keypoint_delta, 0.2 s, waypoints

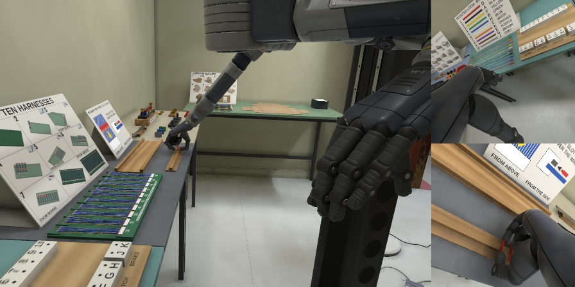R -148 405 1224, 0 100 0, -99 0 11, 12, tips 17 27 107, 18 64 107, 7 43 73, -10 40 64, -21 40 59. L 169 136 296, 0 100 0, 94 0 33, 96, tips 15 12 123, 21 -106 124, 4 -106 125, -13 -107 122, -28 -104 102. Base. Camera 411, 1 28 96, 100 -4 0

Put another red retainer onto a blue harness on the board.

R498491494497500502505500499t500501500i500500500m500500500r500500500l501500499 L500500500500500499500500499
